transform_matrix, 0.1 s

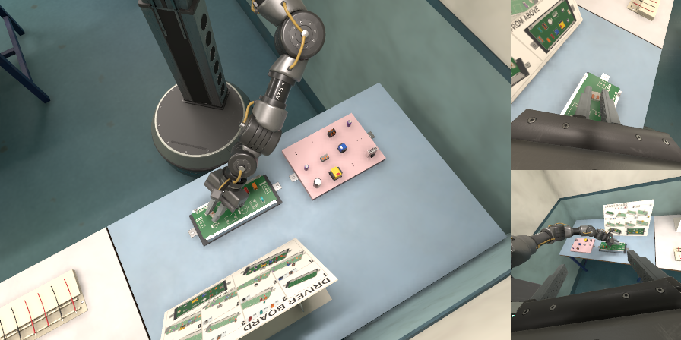R 333 48 613, 28 78 -56, 92 -39 -9, 110. L 608 386 89, 59 -34 -73, -50 -87 0, 17. Camera 787 626 1037, -33 -16 -93, -26 96 -7
right matrix: 0.290 0.916 0.278 0.333 0.490 -0.391 0.779 0.048 0.822 -0.090 -0.562 0.613; gripper: 0.110
left matrix: 0.632 -0.500 0.592 0.608 -0.363 -0.866 -0.344 0.386 0.685 0.002 -0.728 0.089; gripper: 0.017

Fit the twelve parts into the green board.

right matrix: 0.290 0.916 0.278 0.333 0.489 -0.392 0.779 0.048 0.822 -0.090 -0.562 0.613
left matrix: 0.575 -0.623 0.531 0.621 -0.456 -0.783 -0.423 0.368 0.679 0.001 -0.734 0.087; gripper: 0.000
